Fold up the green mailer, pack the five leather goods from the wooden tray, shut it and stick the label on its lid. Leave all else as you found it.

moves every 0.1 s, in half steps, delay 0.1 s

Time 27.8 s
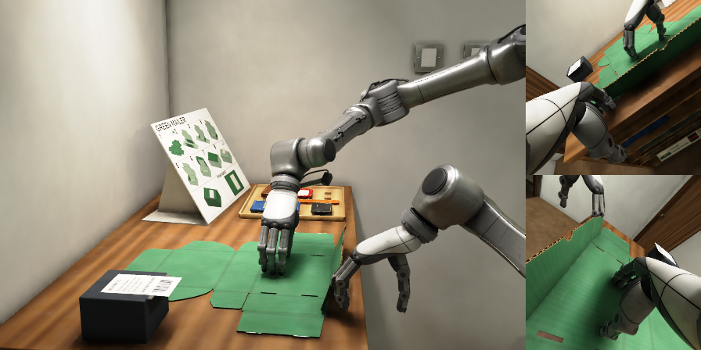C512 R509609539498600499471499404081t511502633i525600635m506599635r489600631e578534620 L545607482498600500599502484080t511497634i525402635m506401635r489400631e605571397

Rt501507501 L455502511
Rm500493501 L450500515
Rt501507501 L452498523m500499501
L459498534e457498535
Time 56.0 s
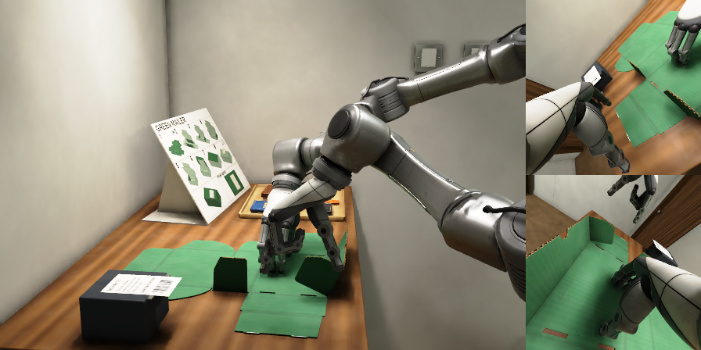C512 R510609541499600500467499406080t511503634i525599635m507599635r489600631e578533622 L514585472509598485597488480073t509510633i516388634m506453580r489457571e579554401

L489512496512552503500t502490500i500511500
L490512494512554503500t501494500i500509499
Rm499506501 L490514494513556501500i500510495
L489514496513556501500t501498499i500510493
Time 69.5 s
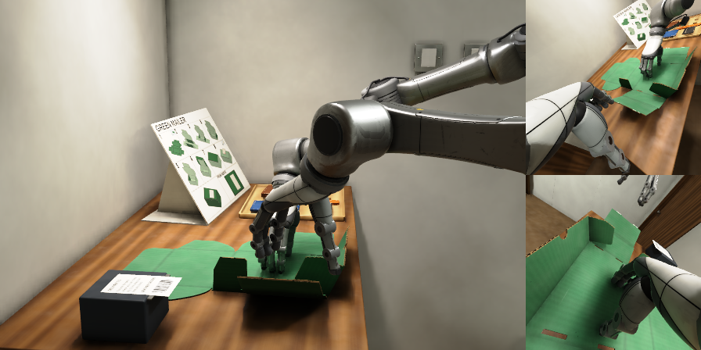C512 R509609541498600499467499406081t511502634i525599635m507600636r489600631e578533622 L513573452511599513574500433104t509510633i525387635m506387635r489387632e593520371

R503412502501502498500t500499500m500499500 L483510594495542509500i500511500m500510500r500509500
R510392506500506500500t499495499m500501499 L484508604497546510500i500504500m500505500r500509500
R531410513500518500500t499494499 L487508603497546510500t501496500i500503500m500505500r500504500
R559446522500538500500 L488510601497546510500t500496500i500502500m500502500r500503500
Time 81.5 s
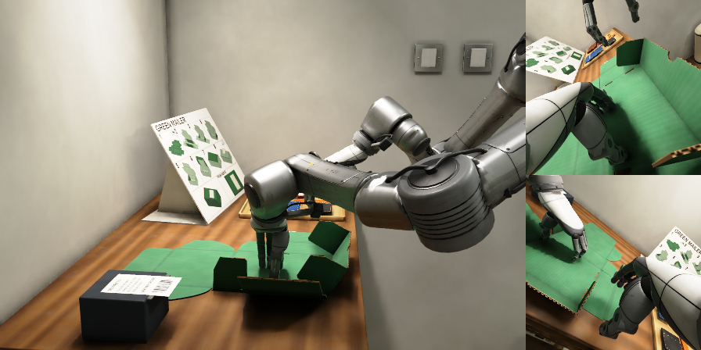C512 R539587564498600500401498517080t511503634i525599635m506599635r489600631e618576619 L505609522499600501500501400080t511498633i525401635m507402634r489400632e558548431

R456506512498454503500 L450474506
R445506515497444505500 L422478515t500500501
R447504516494442506500 L415496520t500501500
R450504515494440506500 L445518512
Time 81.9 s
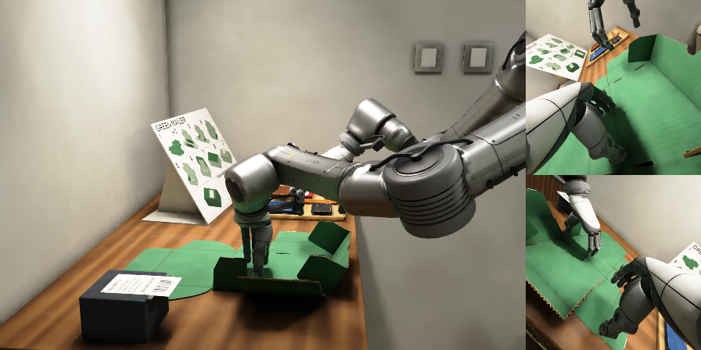C512 R530589566497600499401497489080t511503634i525599635m506599635r489600631e617570627 L494607523500600500500500400079t511496634i525401635m507401635r489400632e554544438

R449504512496440507500 L482530503
R449504512497442505500 L498524496
R446504513495442504500 Lm499498501
R441508514495442504500
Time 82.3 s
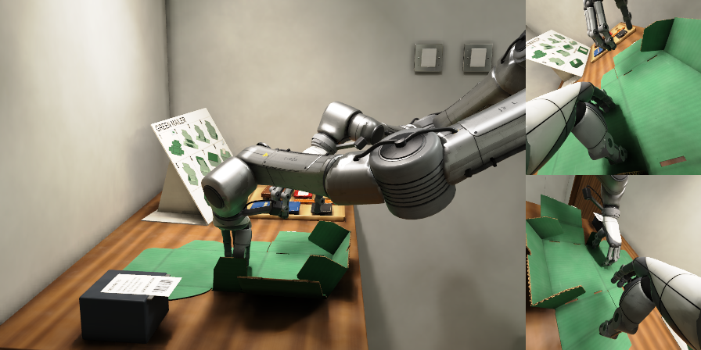C512 R519590568495600495415493447080t511503634i525599635m506599635r489600631e612557636 L487609526499600501499501400079t511497633i525401635m507402634r489400632e552542449

R438508515494442506500 Li500500501m499498502
R441506514494442506500 Lm498497502
R442504513495442504500e425466462 Lt500500501
R442504513497442505500 Lm498496502
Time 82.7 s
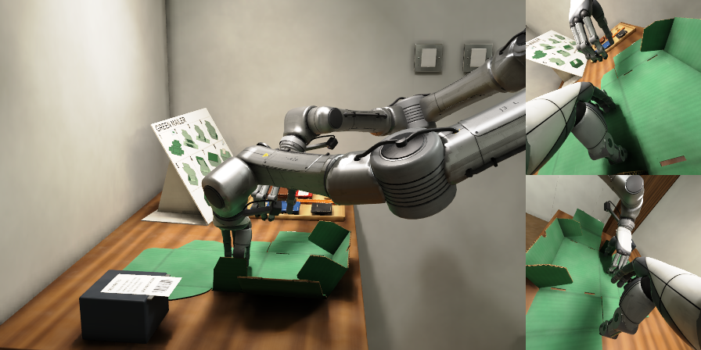C512 R507592572495599490446489417080t511503634i525599635m506599635r489600631e599545637 L487609526499600501499501400079t511497633i525401636m508402635r489400632e552542449

R446504510497446505500 L501520494
R466500503499466502500
R489498498500488500500
Lm498495502
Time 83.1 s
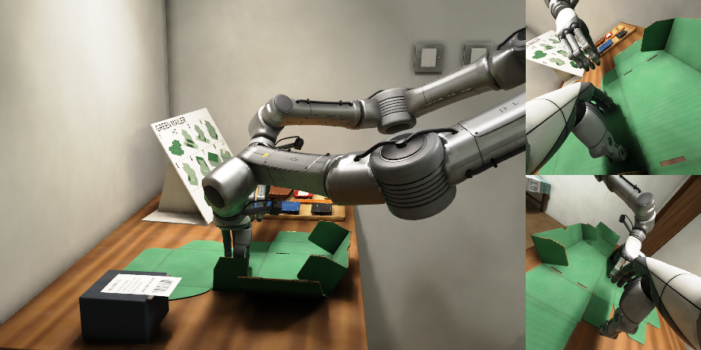C512 R497593573497599486479485403080t511503634i525599635m506599635r489600631e585540625 L487609526499600501499501400079t511497634i525401636m507402635r489400632e552542448

hold
Lm497495501
Rt500498500i499502500m500494499r500498500 Lt500500499i500499499m497494501
Rt499494501i496507501m499475491r499482497
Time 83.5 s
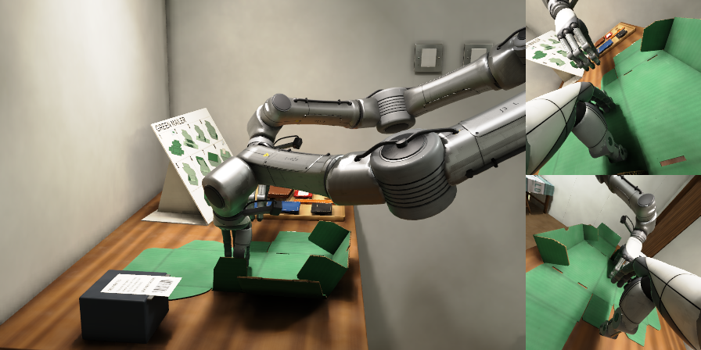C512 R497593574497599486480486403080t511503634i525599635m506599635r489600631e584540625 L487609526499600501499501400079t511497634i525401636m507402635r489400632e552542448

R498500499t498490500i493510500m499454468r499453478 Lt500501499
Rt498490499i493509498m501458452r500450456
Rr502469447 Li500501500
Rm501495483 Lm498494502
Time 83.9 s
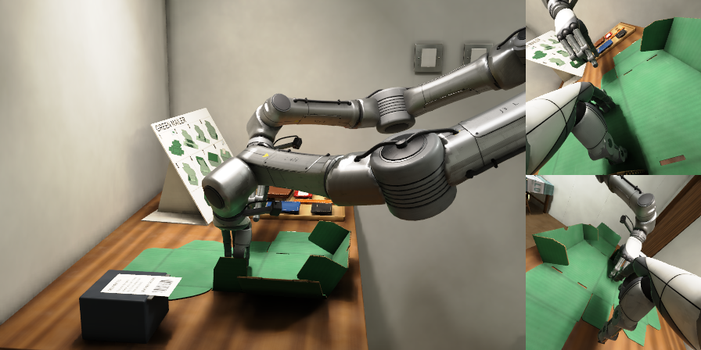C512 R497593573497599486480486403072t509493634i518610635m505552602r488553607e584540625 L487609526499600501499501400080t511497633i525400635m506401634r489400632e552542448

Rm500499493 Lt500501501
Rm500500495r500500496 Lm498494503
Rt501503501i500501500r500500499
Rt501507501i500498500
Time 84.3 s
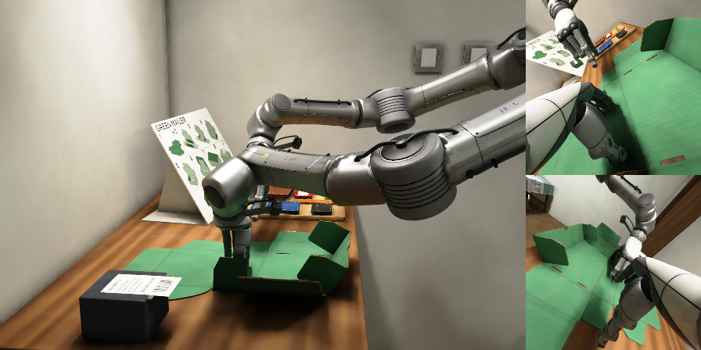C512 R497593573497599486480486403070t509490633i517607636m506547582r489544572e584540625 L487609526499600501499501400079t511497634i525401635m506401635r489400632e552542448

Rt502509501i500495500 Lm498493502
Rt502510500i500492500
Rt502509499i500491499
Rt502509498i500490497
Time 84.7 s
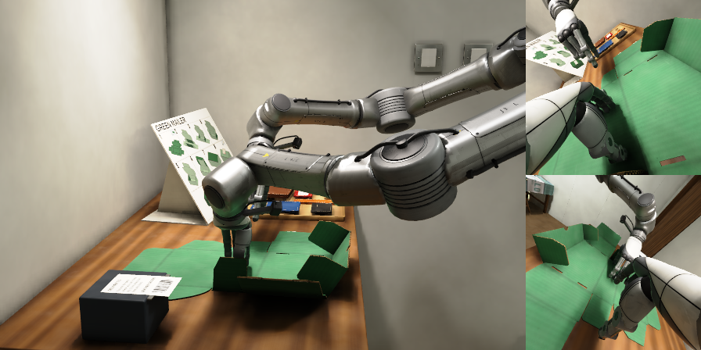C512 R497593573497599486480486403057t510501634i517601636m507547581r489544571e584540625 L487609526499600501499501400079t511497634i525401635m506402636r489400632e552542448

Rt502509494i500491493 Lm498492502
Rt502509492i499491491
Rt502509491i499493493 Lm498492501
Rt501504495i500496495
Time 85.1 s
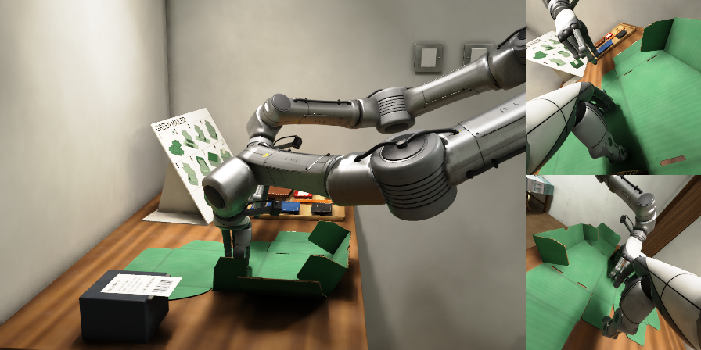C512 R497593573497599486480486403037t513514628i516587629m507547581r489544571e584540625 L487609526499600501499501400079t511497634i525401635m506402636r489400632e552542448

Rt501502497i501497497
Lt500502499m498492501
Rt500502499
Rt500501502i500497499m500500499
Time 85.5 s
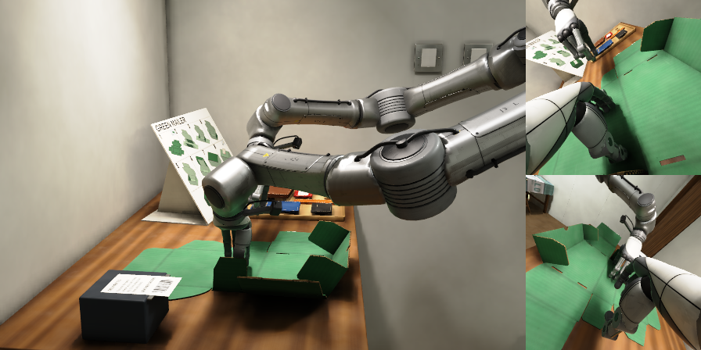C512 R497593573497599486480486403030t514518623i517582623m507547581r489544571e584540625 L487609526499600501499501400079t511497634i525401635m506401635r489400632e552542448

Rt500507501i501492498m500500497r500500497 Lm498492502
Rt499500500i500499500m500500499r500499500
Rt500499498i499503501m500500501r500500501
hold
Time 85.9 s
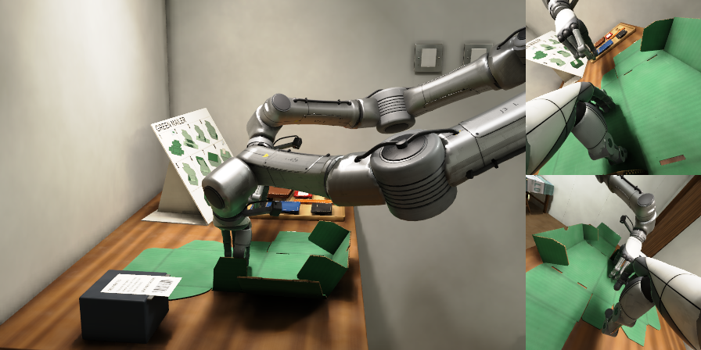C512 R497593573497599486480486403023t515522624i517577622m507547579r489543570e584540625 L487609526499600501499501400080t511497633i525401635m506401635r489400632e552542448

Lt500502501m498491502
Ri500501500
R500506500
R497532501
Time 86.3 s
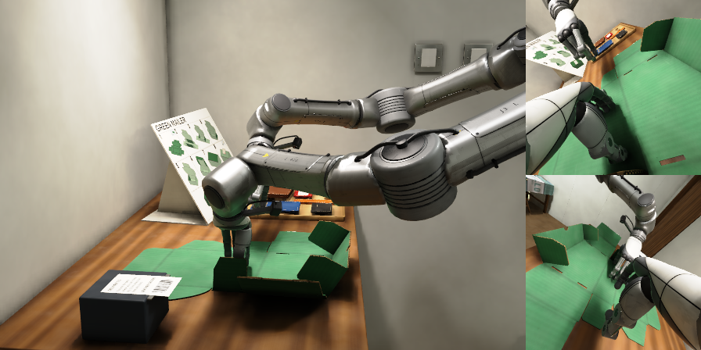C512 R497593573497599486480486403028t515520622i517581623m507547580r489544572e584540625 L487609526499600501499501400079t511497634i525401635m506401635r489400632e552542448

R496560502
R498574503 Lt500503499
R500572504
R501558503 Lt499503499
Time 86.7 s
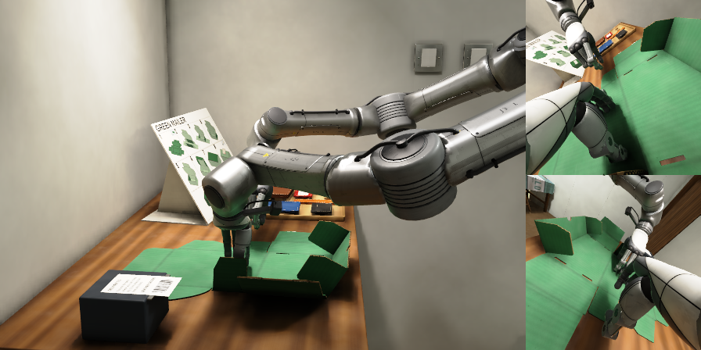C512 R496603574497599486480486403028t515519622i517582623m507547580r489544572e584544621 L487609526499600501499501400079t511497634i525401635m507401635r489400632e552542448

R500538500
R498518492
R498506487 Lm498490501
R497504485
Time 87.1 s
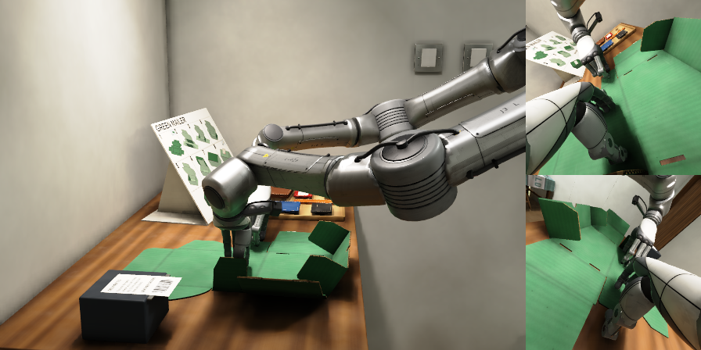C512 R496612574497599486480486403028t515519621i517582623m507547580r489544572e583547617 L487609526499600501499501400080t511497633i525401635m507401635r489400632e552542448

R496504484t500501501 Lt499503500
R497504485
R499504486
R498504487
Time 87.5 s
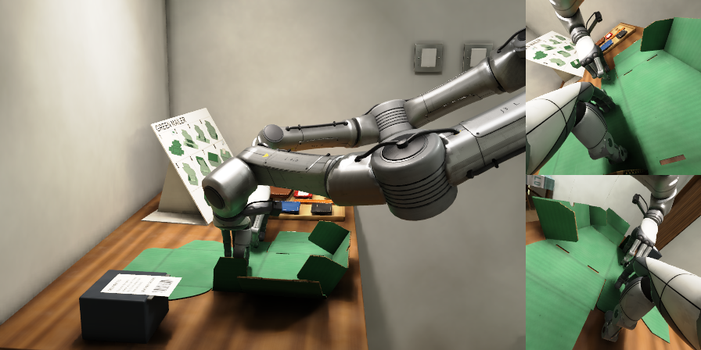C512 R496612572497599487480486403031t514517621i517582623m507547580r489544572e583547616 L487609526499600501499501400080t511497634i525401635m507401635r489400632e552542448

Rt501505502
R498500492t501507502
R500494493t501508501
R500486493495498501500t502509500
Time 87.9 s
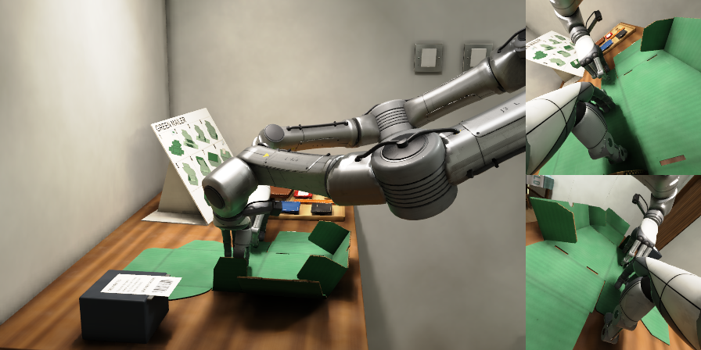C512 R496611571497599487479487403033t514515623i517582623m507547580r489544572e583547616 L487609526499600501499501400080t511497634i525401635m507401635r489400632e552542448

R498478492493498500500t502510499
R498466487492500502500t502512499e496488507 Lm497489501
R496458479492500502500
R495458472492500502500t503514498
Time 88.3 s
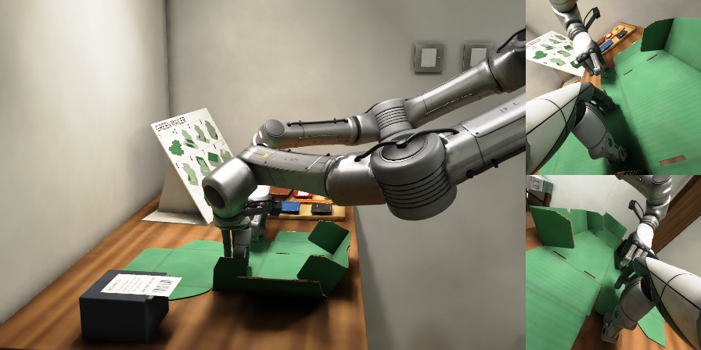C512 R496607571496599484480483404034t514514624i517582623m507547580r489544572e583546618 L487609526499600501499501400080t511497634i525401635m507401635r489400632e552542448

R494460466492498502500t503515497 Lm498489501
R495466460490498501500t503516497
R495474460491498499500 Lt500503500
R499486481t502514498 Lm499490501
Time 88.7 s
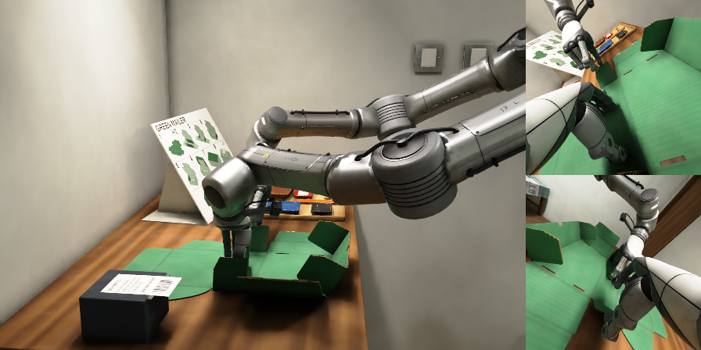C512 R495598566494598479480478405030t514518622i517582623m507547580r489544572e583544619 L487609526499600501499501400081t511498634i525401635m506400635r489400632e552542448

R506494510496500500500 Lt500502500
R508492535t501503500
R507484543t499494502
R506488529t498490502 Lt499504500m499492502
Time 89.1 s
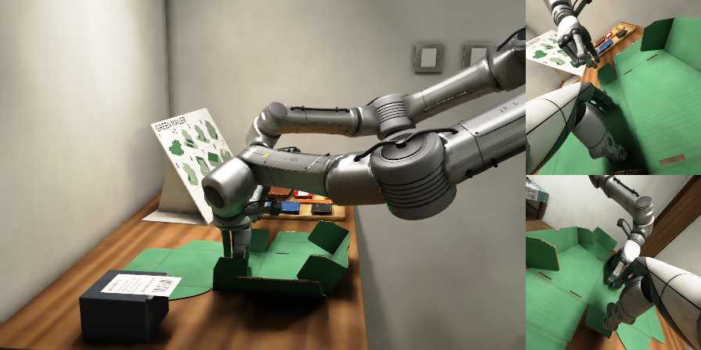C512 R495595567495597477480476405017t517531620i517582623m507547580r489544572e584544621 L487609525499600501500501400080t511496634i525401635m506399635r489400632e552542448

Rt498491501
hold
Lm500492502
R502500501501504498500
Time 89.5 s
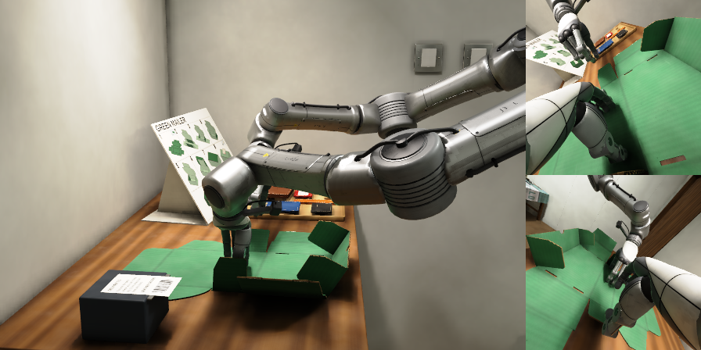C512 R496594571495597476480475405027t515521622i517582623m507547580r489544572e585543623 L487609526499600501500501400080t511497634i525401635m506400635r489400632e552542448

R514500512501532487500
R526500522501564478500
R535498527500578472500e572504571
R536496525498580471500e566498561
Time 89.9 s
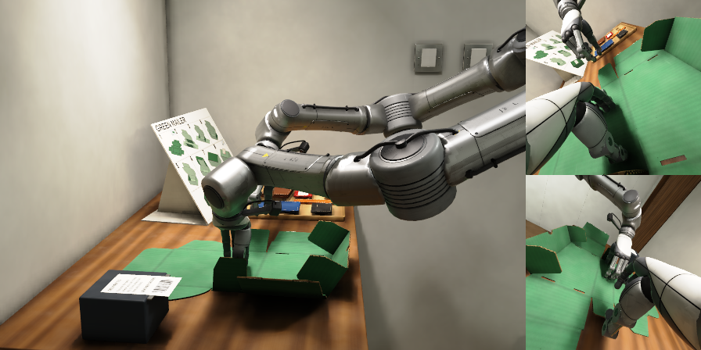C512 R499594574498598478456480412027t515520622i517582623m507547580r489544572e592544630 L486609526499600501500501400081t511498634i525401635m507400635r489400632e552542448

R534498524500580472500e560506544 Lt500502499
R534498524500580472500e552520525
R534498524500580472500 Lm499492501
R535498527500580472500 Lt500501500
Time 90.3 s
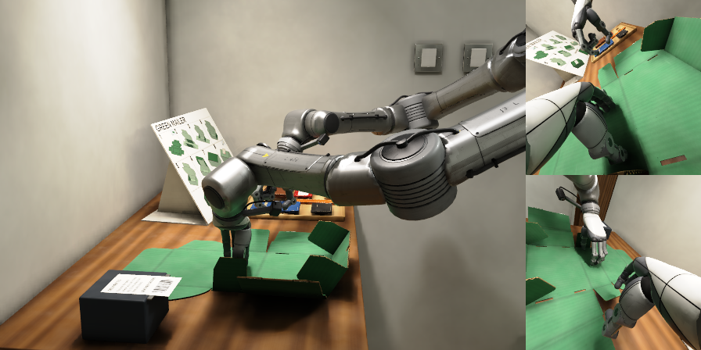C512 R507593580506597477412494453027t515520622i517582623m507547580r489544572e605545641 L486609526499600502500501400081t511498634i525401635m507400635r489400632e552542448

R535500527501580470500 Lm499493501
R532500525503574471500
R519500515503546483500
R506500506501518494500
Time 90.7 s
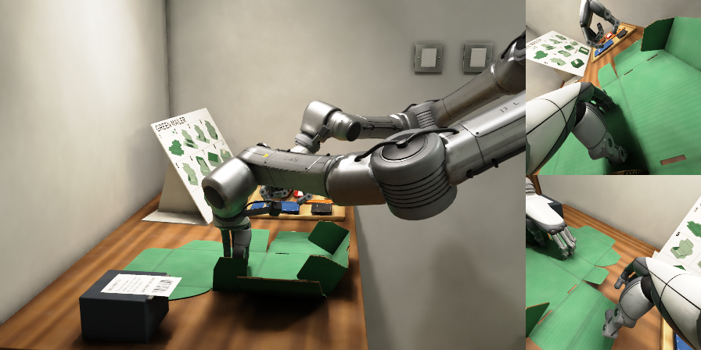C512 R514592585511595472401514509028t515520622i517582623m507547580r489544572e611551641 L486609526499600501500501400082t511498634i525401635m507400635r489400632e552542448

hold
Lt500501500m499494501
R499500497501498498500 Lt500500501
Rt501509502i500509502m500500506r500500501 Lm499494502
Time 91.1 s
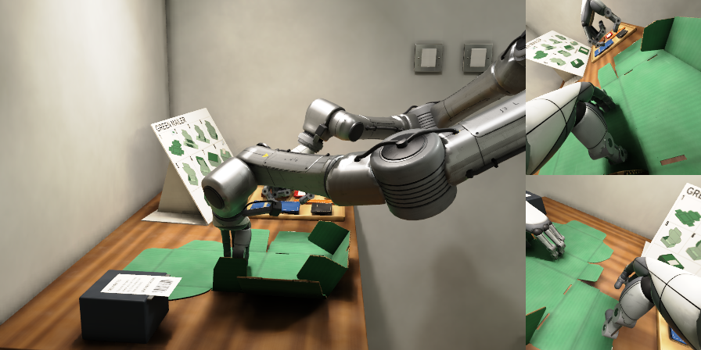C512 R515592586511595471403516517028t515520622i517582623m507547580r489544572e611552640 L486609526499600501500501400082t511498634i525401635m507400635r489400632e552542448

Rt505536505i501532504m498511534r499500519
R500502500t511562495i506556493m497558554r497525549 Lt500500499
Rt513570478i507554483m498605529r493580550 Lt500499499m499494502
Ri509533483m500602490r493607511
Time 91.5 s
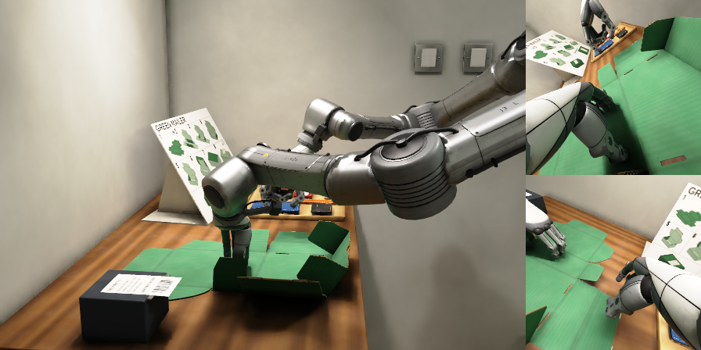C512 R515592586512595471403517517019t520555627i518617627m504563621r488546598e611551640 L486609526499600501500501400081t511498634i525401635m506400635r489400632e552542448

Rt506524482i507513490r495581482
Rt502506494i505507493m501512491r499525487 Lm499495502
Rt500500499i503500500m501489509r500501499
Rt499497500i503490510m501443524r502469517
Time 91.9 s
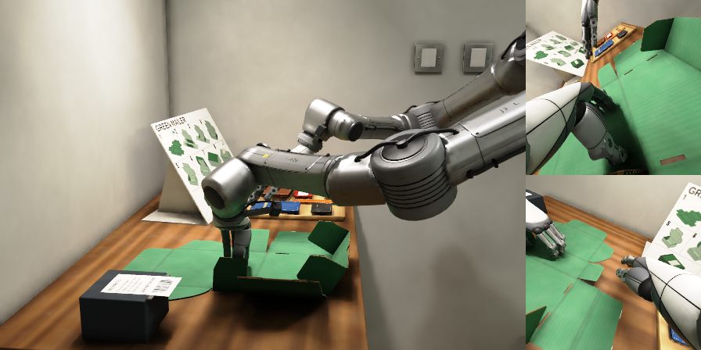C512 R515592586512595471403517517039t530602604i528652608m504663613r481651611e611551640 L486609526499600502500502400082t511498633i525401635m506400635r489400632e552542448

Rt498490500i502474520m501396497r505416508 Lt500498501
Rt498487498i501471519m501403450r507398464
Rt499489497m500446438r506431438 Lm499496502
Rt499490497r502480448
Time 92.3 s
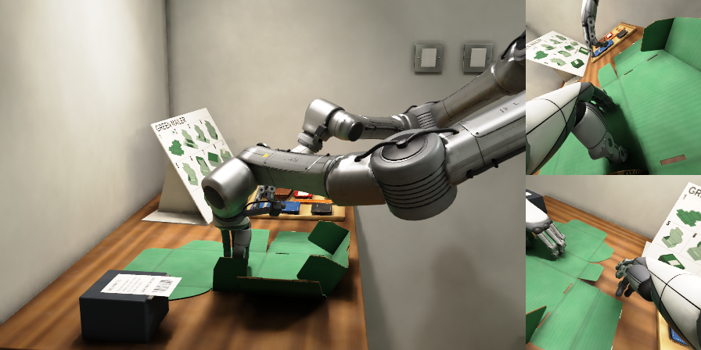C512 R515592586512595471403517517000t529596605i531628626m505554611r487560617e611551640 L486609526499600501500501400081t511498634i525401635m506400635r489400632e552542448

Rt499490497i500496502m500499489 Lt500498500
Ri500498501m500501493r500502493
R499504497497500501500t499489494i500498501r500501497 Lt500497500
R499522495487502502500
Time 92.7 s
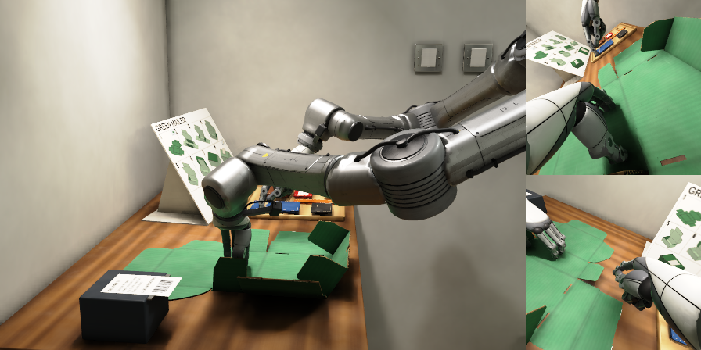C512 R515592586512595471403517517000t528594604i531619630m506542572r489540565e611551640 L486609526499600501500501400081t511498634i525401635m506400635r489400632e552542448

R497544494477504503500t499497500 Lm499496501
R500556493472506505500
R500558493471506506500t500498501 Lm499497501
R498556492474506506500
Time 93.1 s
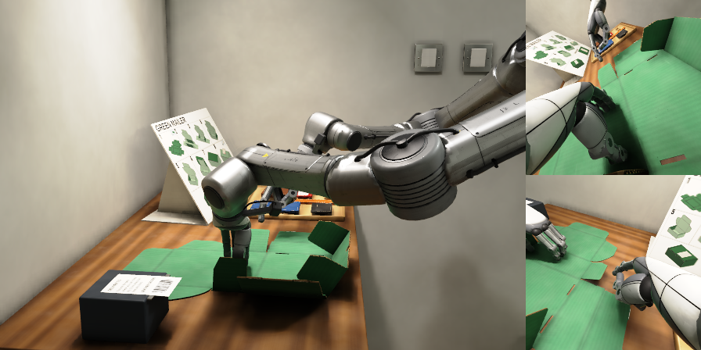C512 R515600584509590458403518516000t528587601i531618631m506543570r489541563e616557639 L486609526499600501500501400081t511498634i525401635m507400635r489400632e552542448

R499550490476504505500 Lt501496501
R499534486482504503500 Lt501496500
R497516482489504503500 Lm499498502
R496504479492502502500
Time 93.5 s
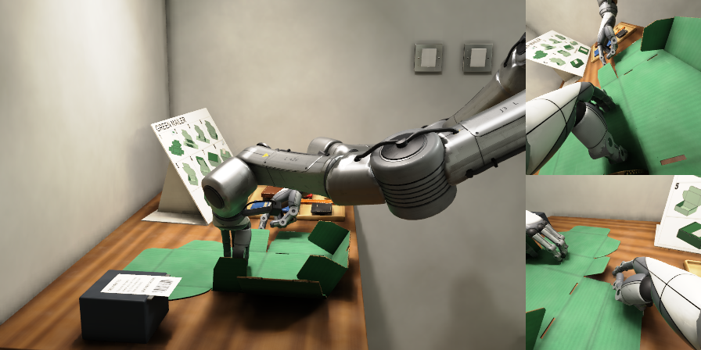C512 R514610582505582443403518516000t527587601i531618631m506543570r489541563e621564636 L486609526499600501500501400081t511498634i525401635m506400635r489400632e552542448

R497500477492502502500
R497496485
R499492490
R499488495 Lt501495501m499499502
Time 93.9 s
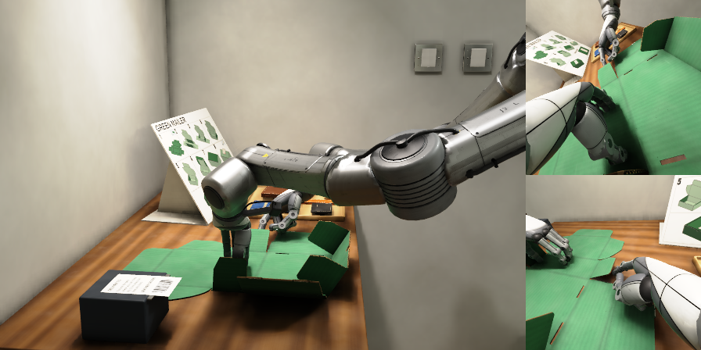C512 R514610578503579438403517517000t527587601i531618631m506543570r489541563e621566633 L486609526499600501500501400081t511498633i525401635m506400635r489400632e552542448

R499488497
R499492497
hold
Lm499499502
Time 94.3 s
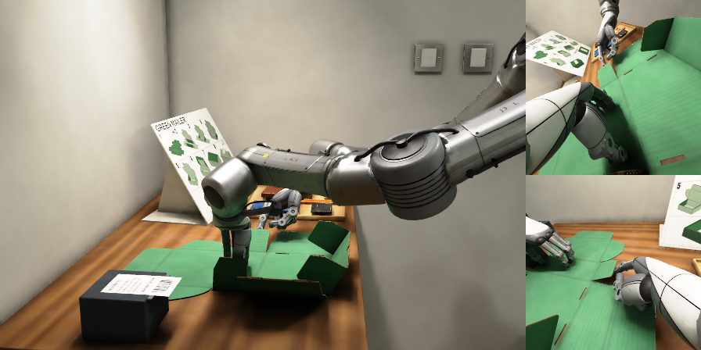C512 R514608577503579438403517517000t527587601i531618631m506543570r489541563e621566634 L486609526499600501500501400081t511498634i525401635m506400635r489400632e552542448

hold
R501498498499500502500 Lm499500502
R500492493499500509500 Lt501494501
R499486486499500518500
R499484478500500523500
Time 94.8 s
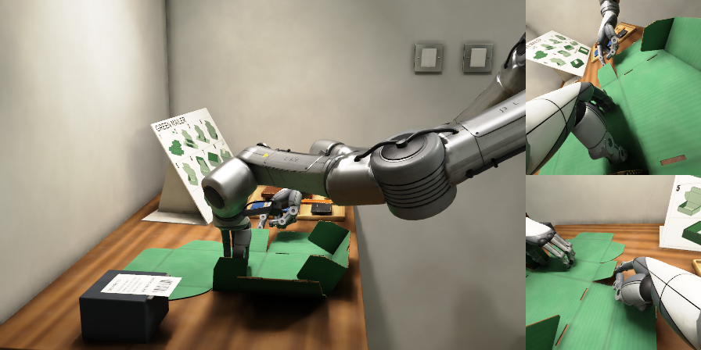C512 R514607576501579438402514517000t527587601i531618631m506543570r489541563e622566633 L486609526499600501500501400081t511498634i525401635m506400635r489400632e552542448

R497482473503498523500
R495478465508492514500
R489476459512486503500 Lm499500502
R487480455522478499500i501500500
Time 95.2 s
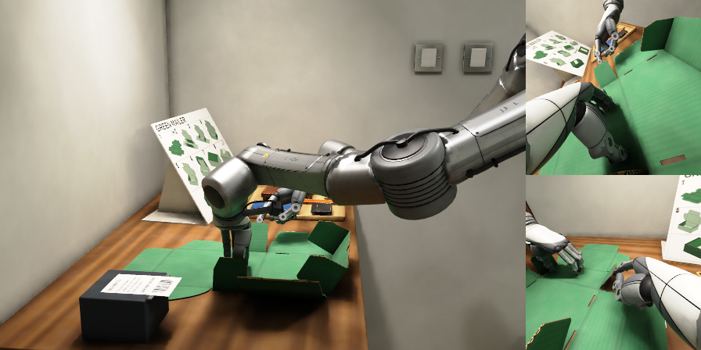C512 R513603571491580440401500514000t527587601i530619631m506543570r489541563e624570631 L486609526499600501500501400081t511498634i525401635m506400635r489400632e552542448

R484490456531474499500 Lt501493500m499501502
R485500459538472499500i502500500
R485508462544472500500
R486516464545476503500e439474478
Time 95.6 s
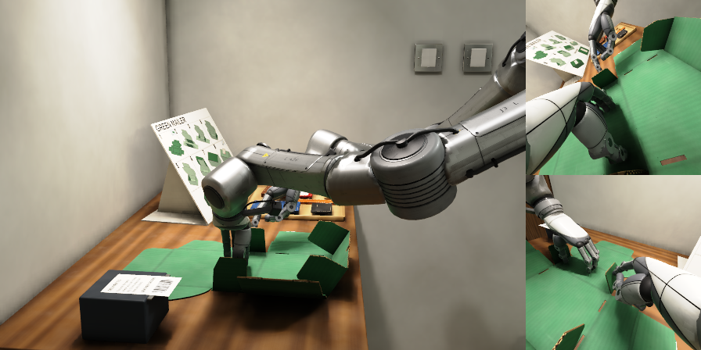C512 R510601563501591458400499497000t527587601i531619631m506543570r489541563e612565629 L486609526499600501499501400081t511497634i525401635m506400635r489400632e552542448

R488522468541480505500
R494526471536488505500
R497526477529496505500
R498524483523500504500 Lt501494501
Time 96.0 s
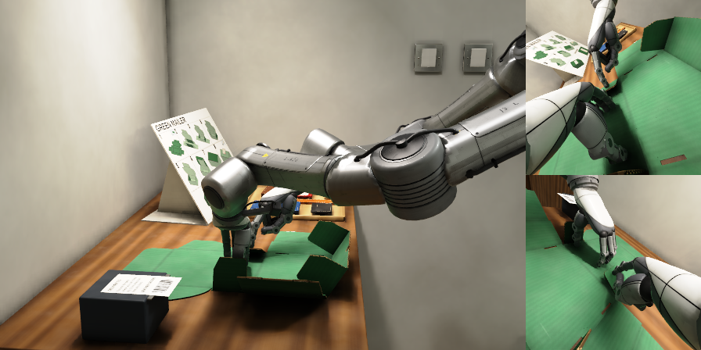C512 R508606557502599487402500482000t527587601i532619631m506543570r489541563e601561623 L486609526499600501499501400080t511497634i525401635m506400635r489400632e552542448

R499518490517500503500
R500512496 Lm499502502
Ri500500501
Lm500502502
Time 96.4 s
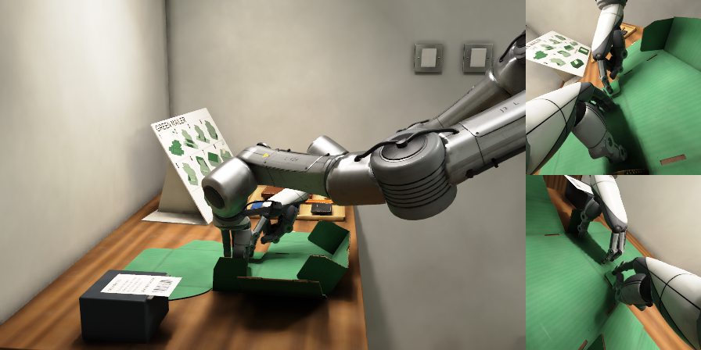C512 R507609555499600500402499482000t527587601i532619631m506543570r489541563e599563619 L487609526499600501499501400080t511497634i525401635m506400635r489400632e552542448

hold
Ri500499500
R499504502i499498500
R502480504500504496500i500499500
R505452507502510497500i500500499 Lm500502501
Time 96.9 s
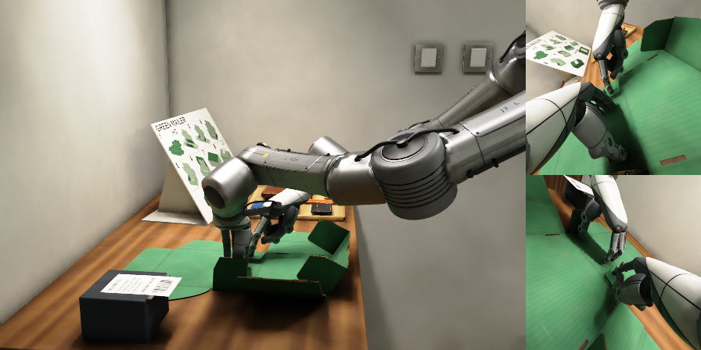C512 R508609555498600499402498482000t527587601i531619631m506543570r489541563e599563619 L486609526499600501500501400080t511497634i525401635m507400636r489400632e552542448

R509430508501518498500
R517422503499524497500i500501500
R534418497499528497500e485488498
R547424490501528498500e487492495 Lt501494500
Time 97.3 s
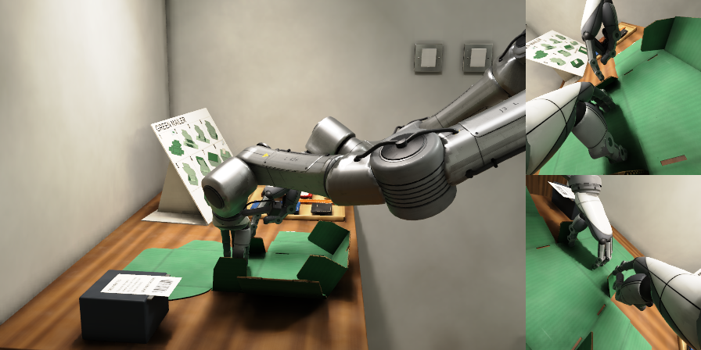C512 R510596557499600499400499494000t527586601i531619631m506543570r489541563e598561620 L486609526499600501500501400080t511497634i525401635m507400635r489400632e552542448

R534452494501520498500 Lm499503501
R511482497
R500498500 Lm499504502
hold
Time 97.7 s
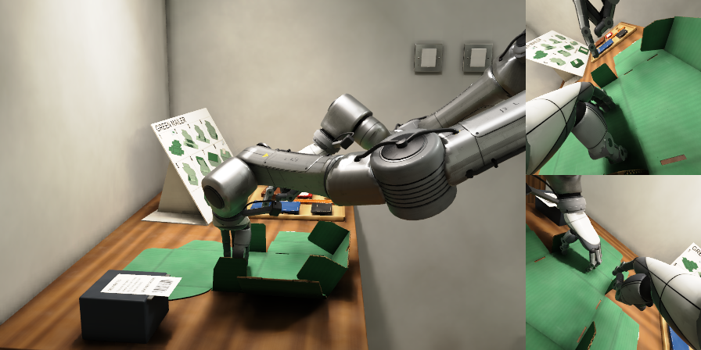C512 R516585555499600499400499508000t527586601i531619631m506543570r489541563e596561619 L486609526499600501500501400080t511497634i525401635m507400635r489400632e552542448

hold
hold
R520498537505502496500 L519496490
R541496577508504491500 L539476488t501494501
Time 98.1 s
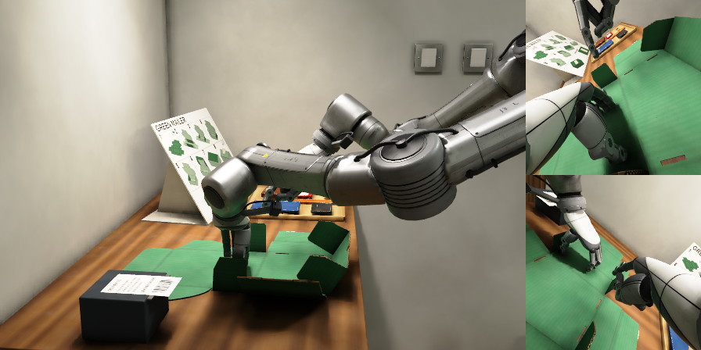C512 R516585555500600500400500508000t527586601i531619631m506543570r489541563e596560619 L486609526499600501499501400080t511497634i525401635m507400635r489400632e552542448

R553494593510506487500 L561474487t500501500e509500436
R556492592510506487500 L580484486t499505500m501499499
R554498591510506487500 L578506485m501498498
R550506586510506487500e542474552 L562524485m501498499
